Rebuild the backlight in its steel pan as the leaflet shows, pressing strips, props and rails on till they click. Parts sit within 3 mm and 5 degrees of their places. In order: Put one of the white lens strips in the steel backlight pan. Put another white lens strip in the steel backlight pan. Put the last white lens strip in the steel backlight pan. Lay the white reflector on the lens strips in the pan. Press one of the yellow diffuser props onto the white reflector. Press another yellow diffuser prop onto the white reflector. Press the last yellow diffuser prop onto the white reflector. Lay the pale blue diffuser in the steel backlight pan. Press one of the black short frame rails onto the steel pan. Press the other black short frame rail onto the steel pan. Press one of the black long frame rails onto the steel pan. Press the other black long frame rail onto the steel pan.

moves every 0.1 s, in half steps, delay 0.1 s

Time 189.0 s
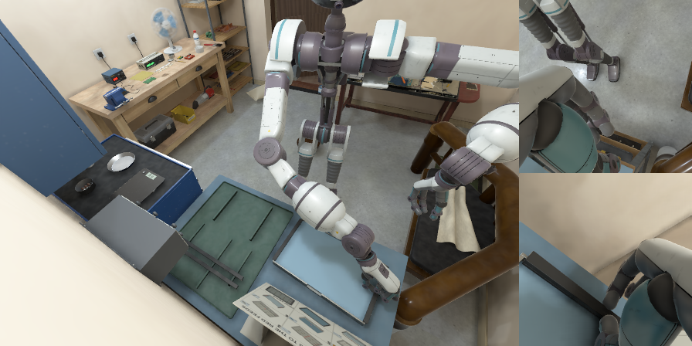C548 R581738310488596475576493436001t523543633i528573636m509556579e493662422 L634695366508589454525454415025t521465653i530419655m506419655e720607426

R502488501i501488494
hold
hold
hold
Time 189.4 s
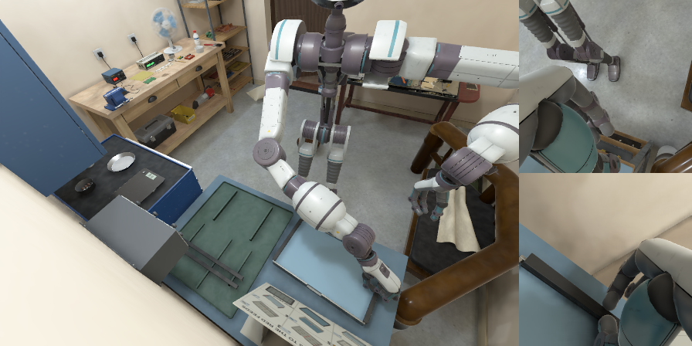C548 R581737310488596475576493436001t524543634i527572637m509556579e493662422 L634694365507589454526454415025t521465653i530419655m506419655e720607426

hold
Rt501506497i501494497
R499498502t499500500i500501500
Rt500499500
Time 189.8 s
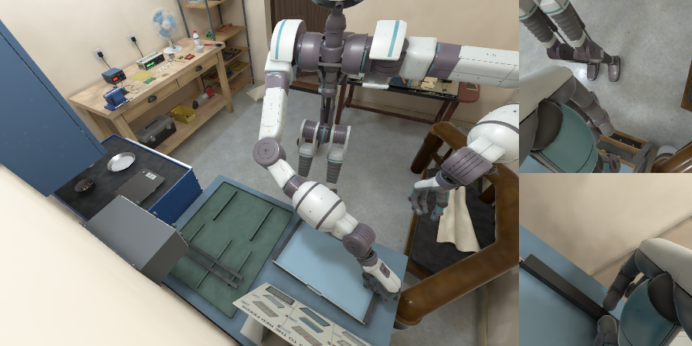C548 R581737309488596475576493436001t524543634i527572637m509556579e493662422 L634694365507589454526454415025t521465653i530419655m506419655e720607426

R501500503i500502500
R501490503t500497500i499504500m500499505
R495474502498502499500t500495499i499506499m500498509e479488496
R469460509492508498500t500497499i499504499m500498509
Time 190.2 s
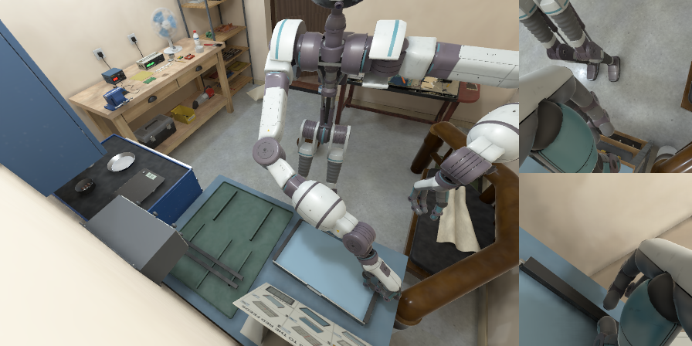C548 R581734310488596474576492435005t524540634i526576636m509554584e491661422 L634694365507589454526454415025t521465653i530419655m506419655e720607426

R441462519487516495500m500500508
R409474530480524495500
R394482532475526492500m500501503
R386492534474528489500
